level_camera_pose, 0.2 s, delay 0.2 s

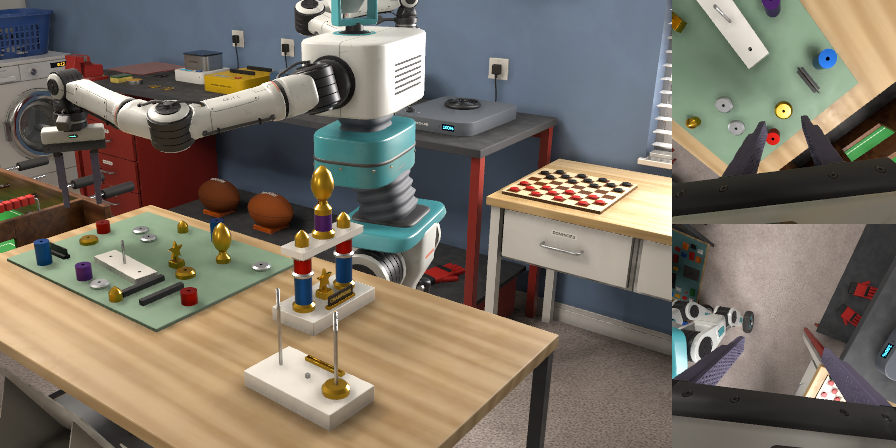R 204 413 2270, 0 100 0, 44 0 90, 128. L -576 535 1587, 0 100 0, -96 0 -30, 57. Base. Camera 1506, 0 35 94, 100 1 0
R551603818500600500544500590128 L356634647500600500404500470057 B500500500

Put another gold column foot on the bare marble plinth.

L356637647500600500404500470057
